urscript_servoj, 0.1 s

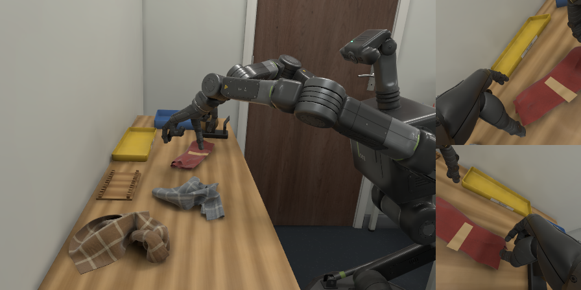R joints 143 45 -117 98 -103 70 -108, 641 -250 883, 4 0 -100, 96 -29 4, 9, tips 15 30 125, 15 65 126, 6 43 76, -10 40 66, -21 39 59. L joints 132 1 -114 54 108 -50 26, 714 -70 883, 2 -4 -100, -89 45 -4, 96, tips 15 12 123, 24 -106 124, 6 -106 125, -10 -40 66, -21 -39 60. Torso joints 99. Base. Camera 710 984 1231, -9 -94 -32, -100 8 6
servoj([2.4979, 0.7774, -2.0462, 1.7095, -1.7988, 1.2143, -1.8853]) # right
rq_move(231) # right
set_thumb([0.015, 0.030, 0.125]) # right
set_index([0.015, 0.065, 0.126]) # right
set_middle([0.006, 0.043, 0.076]) # right
set_ring([-0.010, 0.040, 0.066]) # right
set_little([-0.021, 0.039, 0.059]) # right
servoj([2.3033, 0.0114, -1.9891, 0.9358, 1.8828, -0.8731, 0.4616]) # left
rq_move(0) # left
set_thumb([0.015, 0.012, 0.123]) # left
set_index([0.024, -0.106, 0.124]) # left
set_middle([0.006, -0.106, 0.125]) # left
set_ring([-0.010, -0.040, 0.066]) # left
set_little([-0.021, -0.039, 0.060]) # left
set_torso([0.099])
set_base([0.000, 0.000, 0.0000])

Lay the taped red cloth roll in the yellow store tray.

rq_move(73) # right
set_thumb([0.015, -0.007, 0.125]) # right
set_index([0.022, 0.099, 0.127]) # right
set_middle([0.004, 0.084, 0.124]) # right
set_little([-0.022, 0.039, 0.059]) # right
set_ring([-0.010, -0.040, 0.067]) # left
